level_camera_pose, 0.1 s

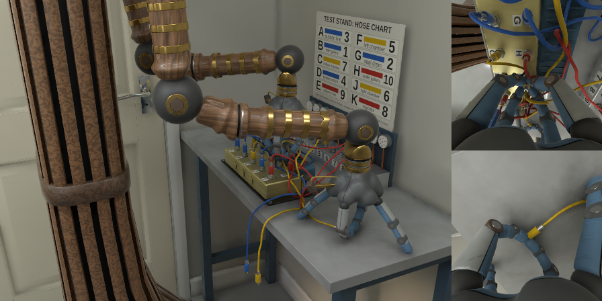R 295 644 1005, 0 100 0, 59 0 81, 0, tips 0 -10 160, 138 0 164, 0 9 159, -137 0 165. L 151 548 1303, -8 100 -5, 38 7 92, 7, tips 0 13 178, 13 -2 177, -1 -14 179, -14 0 179. Camera 1485, -1 38 93, 100 3 0
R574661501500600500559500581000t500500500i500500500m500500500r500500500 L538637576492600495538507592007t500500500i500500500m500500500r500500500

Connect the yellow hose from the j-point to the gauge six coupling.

Rt500514488i493500505m500479480r507500504 L538640576492600495538507592000t500471478i461502468m501542466r543500465
